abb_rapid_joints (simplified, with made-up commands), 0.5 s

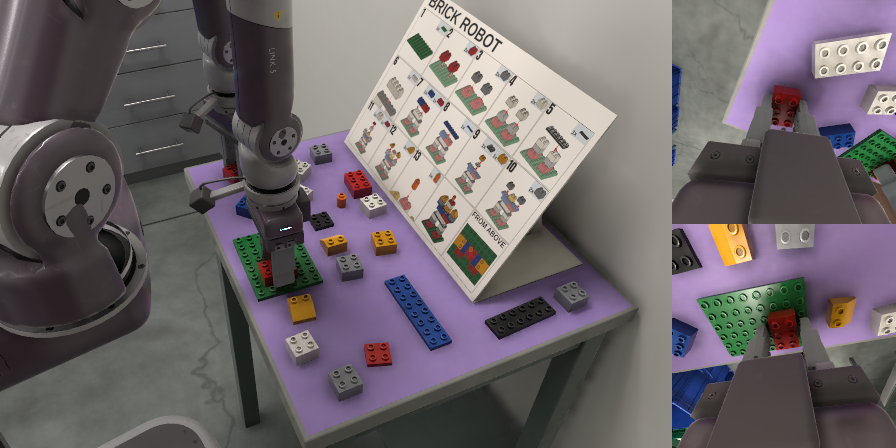R joints -25 36 34 110 23 -1 14, 323 -65 28, 1 0 -100, -20 -98 0, 41. L joints -3 41 31 103 0 5 13, 388 174 22, 0 0 -100, 17 -99 0, 30. Torso joints 751. Base. Camera 40 -610 649, 43 61 -67, 83 -56 2
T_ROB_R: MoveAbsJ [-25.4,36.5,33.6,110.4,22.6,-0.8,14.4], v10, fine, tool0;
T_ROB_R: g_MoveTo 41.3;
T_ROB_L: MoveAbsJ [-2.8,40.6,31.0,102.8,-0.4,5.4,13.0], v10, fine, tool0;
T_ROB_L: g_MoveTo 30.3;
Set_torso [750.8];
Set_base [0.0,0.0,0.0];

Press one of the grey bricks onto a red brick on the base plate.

T_ROB_R: MoveAbsJ [-12.6,25.8,36.0,118.6,14.0,-0.8,9.2], v200, fine, tool0;
T_ROB_R: g_MoveTo 45.3;
T_ROB_L: MoveAbsJ [-14.7,34.3,30.6,108.1,-0.7,6.7,17.4], v150, fine, tool0;
T_ROB_L: g_MoveTo 0.0;
